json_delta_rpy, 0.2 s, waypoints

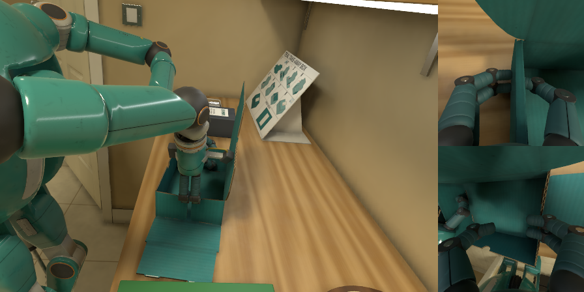R 488 -76 72, 8 38 -92, -2 -92 -38, 46, tips 0 -33 130, 12 30 131, -12 31 131. L 535 108 27, 75 -6 -66, -6 -100 2, 5, tips 0 17 129, 12 -5 130, -12 -5 129. Base. Camera 516 -632 466, 3 89 -46, 99 3 11

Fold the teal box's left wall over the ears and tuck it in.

{"right": {"position": {"x": -1.7, "y": -1.0, "z": -9.8}, "rotation": {"roll": 1.0, "pitch": 0.8, "yaw": 0.0}, "grip": 0.39, "thumb": {"thumb_x": 0.0, "thumb_y": 0.2, "thumb_z": -0.2}, "index": {"index_x": 0.0, "index_y": 4.6, "index_z": 2.1}, "middle": {"middle_x": 0.0, "middle_y": 2.5, "middle_z": 1.3}}, "left": {"position": {"x": -0.5, "y": -2.8, "z": -8.4}, "rotation": {"roll": 4.0, "pitch": -2.2, "yaw": 1.2}, "grip": 0.00, "thumb": {"thumb_x": 0.0, "thumb_y": -4.8, "thumb_z": -2.7}, "index": {"index_x": 0.0, "index_y": 2.9, "index_z": -1.8}, "middle": {"middle_x": 0.0, "middle_y": 3.0, "middle_z": -1.5}}, "base": {"forward": 0.0, "left": -0.1, "turn_left": 0.0}}
